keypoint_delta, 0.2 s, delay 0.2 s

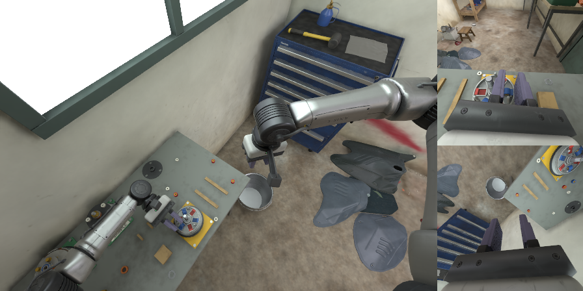R 113 477 244, -1 100 0, -97 -1 -25, 35. L -148 708 105, 78 31 -55, -61 14 -78, 20. Base. Head -24 59. Camera 825, 0 85 52, 100 0 0

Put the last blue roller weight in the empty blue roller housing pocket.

R500500500 L502404508466551498487542504 B500500500
